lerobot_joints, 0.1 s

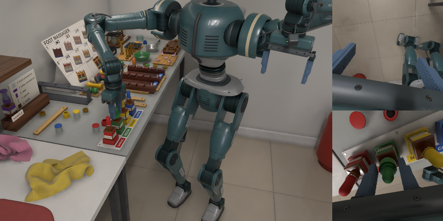R joints 91 41 -105 101 -92 76 -41, 457 -177 95, 0 0 -100, -98 -20 0, 37. L joints 16 119 5 114 125 -97 24, 305 396 373, 0 0 -100, 0 -100 0, 110. Torso joints 406. Base. Camera 1174 567 753, -70 -48 -53, -57 82 1
{"right_j1.pos": 90.9, "right_j2.pos": 41.2, "right_j3.pos": -105.4, "right_j4.pos": 101.5, "right_j5.pos": -92.4, "right_j6.pos": 75.6, "right_j7.pos": -41.3, "right_grip.pos": 34, "left_j1.pos": 16.3, "left_j2.pos": 118.7, "left_j3.pos": 4.8, "left_j4.pos": 114.4, "left_j5.pos": 124.6, "left_j6.pos": -97.4, "left_j7.pos": 23.8, "left_grip.pos": 100, "t1.pos": 405.8, "forward.pos": 0.0, "left.pos": 0.0, "turn_left.pos": 0.0}

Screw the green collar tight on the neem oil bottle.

{"right_j1.pos": 91.1, "right_j2.pos": 41.1, "right_j3.pos": -105.6, "right_j4.pos": 101.0, "right_j5.pos": -91.9, "right_j6.pos": 75.5, "right_j7.pos": -67.2, "right_grip.pos": 34, "left_j1.pos": 16.3, "left_j2.pos": 118.6, "left_j3.pos": 4.7, "left_j4.pos": 114.5, "left_j5.pos": 124.5, "left_j6.pos": -97.3, "left_j7.pos": 23.8, "left_grip.pos": 100, "t1.pos": 406.8, "forward.pos": -0.1, "left.pos": 0.0, "turn_left.pos": 0.0}
